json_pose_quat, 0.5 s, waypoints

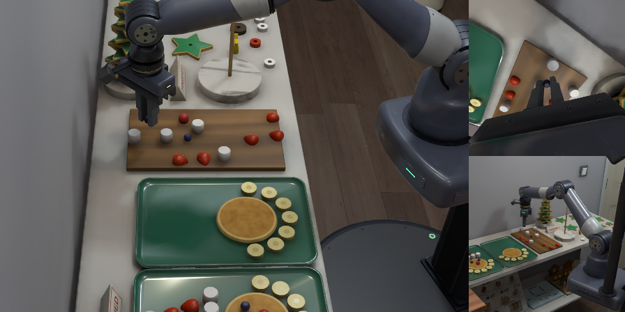R 668 -145 75, -1 0 -100, 49 -87 0, 15. Base. Camera 987 1022 1081, -30 -68 -68, -93 36 5
{"arm": {"position": [0.668, -0.145, 0.075], "rotation": [0.000, -0.967, -0.255, 0.003], "gripper": 0.015}, "base": [0.000, 0.000, 0.000]}

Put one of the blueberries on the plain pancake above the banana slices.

{"arm": {"position": [0.609, 0.049, 0.076], "rotation": [0.001, -0.967, -0.255, 0.003]}}
